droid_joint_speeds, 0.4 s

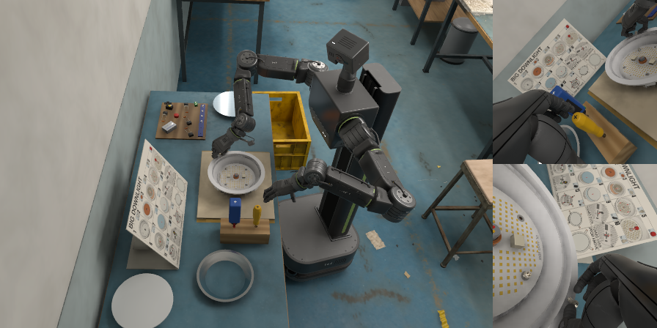R joints 94 30 -113 109 39 -65 69, 546 -68 76, 18 -24 -95, 91 41 7, 9, tips 15 24 90, 15 54 92, 5 36 62, -8 33 55, -18 34 48. L joints 135 93 -118 126 92 -69 10, 419 333 238, 0 0 -100, -91 42 0, 81, tips 13 10 103, 18 -89 104, 3 -90 105, -11 -90 102, -24 -88 86. Torso joints 690. Base. Camera 847 1167 1410, -22 -64 -74, -96 28 5

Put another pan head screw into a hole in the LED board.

[0.00, 0.01, 0.00, 0.02, -0.01, -0.01, 0.01, 0.89, 0.000, 0.000, 0.000, 0.000, 0.000, 0.000, 0.000, 0.000, 0.000, 0.000, 0.000, 0.000, 0.000, 0.000, 0.000, 0.00, 0.00, 0.00, 0.00, 0.00, 0.00, 0.00, 0.00, 0.000, 0.000, 0.000, 0.000, 0.000, 0.000, 0.000, 0.000, 0.000, 0.000, 0.000, 0.000, 0.000, 0.000, 0.000, 0.000, 0.000, 0.000, 0.000]
